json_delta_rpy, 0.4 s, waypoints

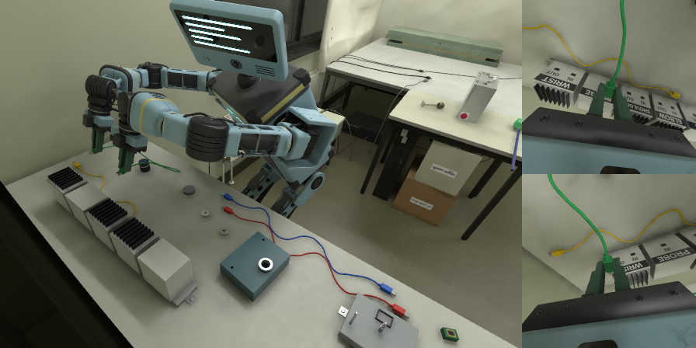R 641 -164 152, 33 16 -93, -31 95 5, 16. L 580 -7 154, 35 10 -93, -46 88 -8, 16. Base. Camera 613 816 729, -45 -64 -62, -85 52 7

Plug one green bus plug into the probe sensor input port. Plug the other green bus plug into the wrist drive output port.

{"right": {"position": {"x": 31.1, "y": 29.1, "z": -69.0}, "rotation": {"roll": -0.4, "pitch": -0.5, "yaw": 4.4}, "grip": 0.00}, "left": {"position": {"x": 42.1, "y": 3.1, "z": -68.6}, "rotation": {"roll": -0.2, "pitch": -0.6, "yaw": -3.8}, "grip": 0.00}, "base": {"forward": -0.2, "left": 0.1, "turn_left": 0.0}}
